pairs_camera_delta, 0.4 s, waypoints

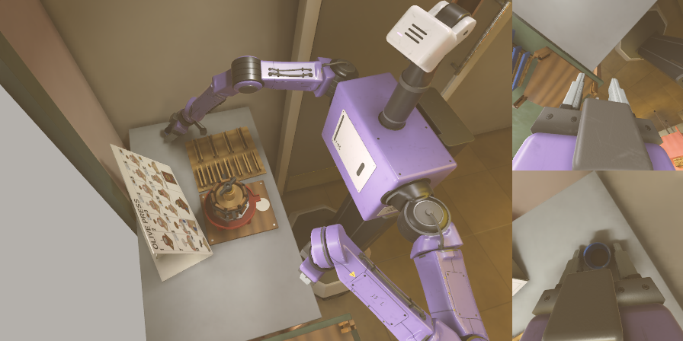R -363 -160 1330, -66 35 67, 8 -85 52, 57. L 146 259 810, -2 52 86, 70 -60 38, 47. Base. Camera 1085, 2 -52 -86

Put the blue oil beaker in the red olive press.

R: position x=+0 y=+0 z=+0 rotation rx=+0.0 ry=+0.3 rz=+0.1 grip=-6 | L: position x=+0 y=+0 z=+0 | base forward=+0 left=+0 turn_left=+0.0
